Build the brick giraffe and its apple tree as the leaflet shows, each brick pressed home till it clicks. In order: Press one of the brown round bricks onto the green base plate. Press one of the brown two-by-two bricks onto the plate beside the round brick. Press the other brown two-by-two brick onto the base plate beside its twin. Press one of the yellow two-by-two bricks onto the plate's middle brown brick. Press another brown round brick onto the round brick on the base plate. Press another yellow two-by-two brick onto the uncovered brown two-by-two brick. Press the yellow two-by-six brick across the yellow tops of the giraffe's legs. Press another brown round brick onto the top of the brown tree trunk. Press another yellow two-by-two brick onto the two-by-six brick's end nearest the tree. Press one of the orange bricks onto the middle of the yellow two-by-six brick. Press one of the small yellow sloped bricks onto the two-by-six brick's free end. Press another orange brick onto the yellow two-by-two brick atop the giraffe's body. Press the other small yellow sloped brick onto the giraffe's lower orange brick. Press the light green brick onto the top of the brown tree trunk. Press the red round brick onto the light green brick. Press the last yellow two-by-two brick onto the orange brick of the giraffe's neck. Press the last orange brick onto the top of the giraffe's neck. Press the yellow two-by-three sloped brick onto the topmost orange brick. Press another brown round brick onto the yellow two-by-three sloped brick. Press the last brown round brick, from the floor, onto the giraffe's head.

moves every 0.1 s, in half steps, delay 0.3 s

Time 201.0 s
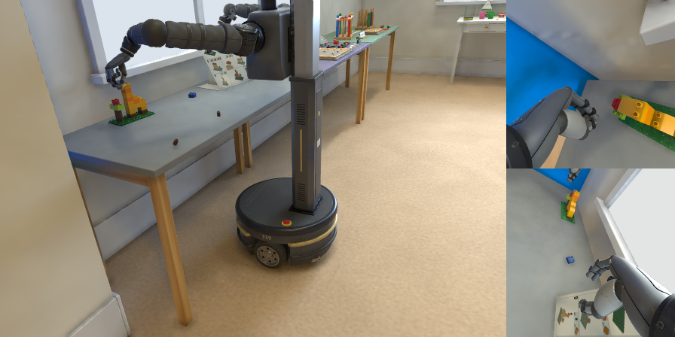C526 R443574761500600500407500463046t515516624i524577625m507577625r490540566l478540559e539534800 L351583638503598482594503534000t515458623i524451625m506449623r490458558l478459553e412529583

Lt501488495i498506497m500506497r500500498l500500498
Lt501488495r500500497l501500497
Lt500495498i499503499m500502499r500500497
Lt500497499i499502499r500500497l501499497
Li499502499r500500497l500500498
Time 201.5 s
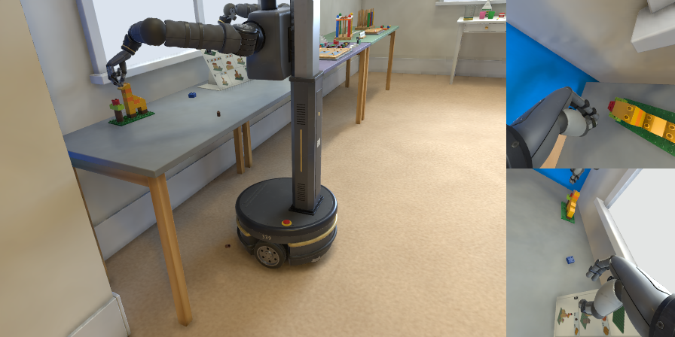C526 R443574761500600500407500463046t515516624i524577625m507577625r490540566l478540559e539534800 L351583639503598482594503533000t515457624i524450625m507450625r490460564l479461558e411529584

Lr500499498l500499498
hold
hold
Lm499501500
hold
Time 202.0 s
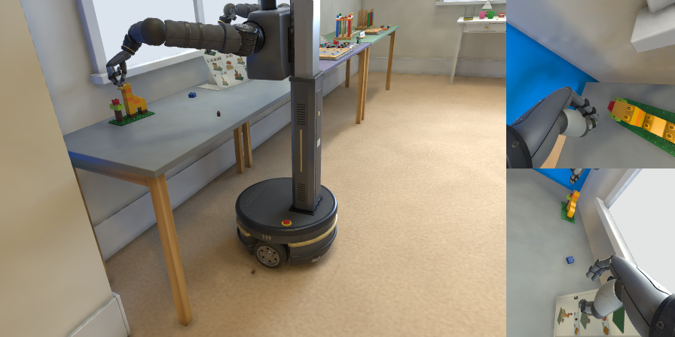C526 R443574761500600500407500463046t515516624i524577625m507577625r490540566l478540559e539534800 L351583639503598482594503533000t515458624i523449625m507450625r490459560l479460554e411529584

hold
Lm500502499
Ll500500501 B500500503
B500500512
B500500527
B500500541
